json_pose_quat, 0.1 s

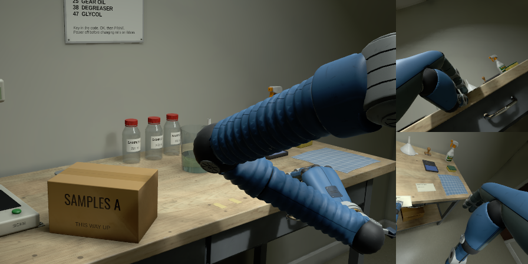R 598 45 1162, 0 0 -100, 100 0 0, 154, tips 26 -17 196, 37 167 198, 7 168 200, -22 168 194. L 667 324 906, 78 37 -50, -45 -21 -87, 2, tips 27 -61 197, 37 -88 199, 7 -89 200, -22 -85 193. Camera -716 544 1410, 97 7 -23, 8 -100 3
{"right": {"position": [0.598, 0.045, 1.162], "rotation": [0.000, -0.707, -0.707, 0.001], "gripper": 0.154, "thumb": [0.026, -0.017, 0.196], "index": [0.037, 0.167, 0.198], "middle": [0.007, 0.168, 0.200], "ring": [-0.022, 0.168, 0.194]}, "left": {"position": [0.667, 0.324, 0.906], "rotation": [0.423, -0.730, 0.466, -0.267], "gripper": 0.002, "thumb": [0.027, -0.061, 0.197], "index": [0.037, -0.088, 0.199], "middle": [0.007, -0.089, 0.200], "ring": [-0.022, -0.085, 0.193]}}

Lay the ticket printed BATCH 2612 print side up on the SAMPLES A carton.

{"right": {"position": [0.598, 0.046, 1.162]}, "left": {"position": [0.667, 0.324, 0.905], "rotation": [0.421, -0.731, 0.466, -0.267], "gripper": 0.000, "thumb": [0.027, -0.070, 0.195], "index": [0.037, -0.084, 0.198], "middle": [0.007, -0.085, 0.198]}}
